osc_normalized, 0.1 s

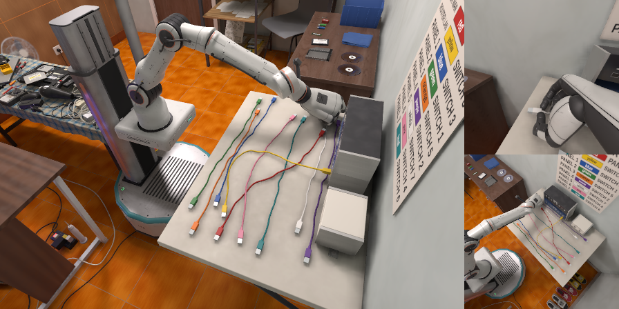R 823 126 -2, 5 51 -86, 100 2 7, 0, tips 25 52 153, 26 83 155, 9 62 96, -14 57 86, -30 57 77. Base. Camera 835 -800 698, -29 62 -73, 93 37 -5

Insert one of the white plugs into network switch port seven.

[-0.005, 0.000, 0.006, 0.000, 0.000, 0.000, 0.98, 0.000, -0.007, 0.001, 0.000, 0.000, 0.000, 0.000, 0.000, 0.000, -0.006, 0.007, 0.006, 0.000, 0.000, 0.000, 0.000, 0.000, 0.000]
